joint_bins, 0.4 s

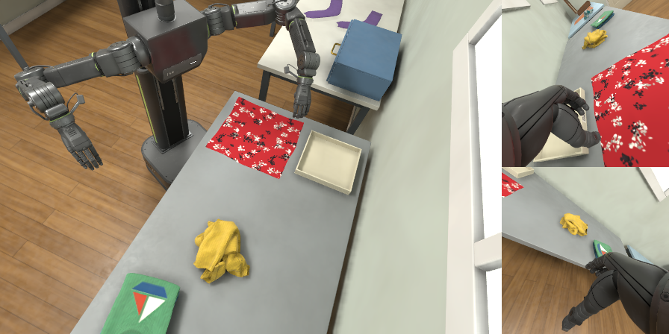R joints -66 63 95 121 92 -81 4, 321 -494 1002, 0 0 -100, 100 0 0, 81, tips 13 -10 103, 18 89 104, 3 90 105, -11 90 102, -24 88 86. L joints 113 56 -117 92 115 -46 -20, 571 240 934, 0 -1 -100, -69 73 0, 40, tips 13 -13 105, 17 -66 105, 4 -65 105, -10 -66 102, -23 -67 92. Torso joints 625. Base. Camera 1001 -534 1797, -33 43 -84, 68 73 10

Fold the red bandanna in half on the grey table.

128 128 128 128 128 128 128 255 128 128 128 128 128 128 128 128 128 128 128 128 128 128 128 96 136 146 97 153 113 54 70 129 116 126 128 135 127 128 132 127 128 130 128 128 130 128 128 128 128 128
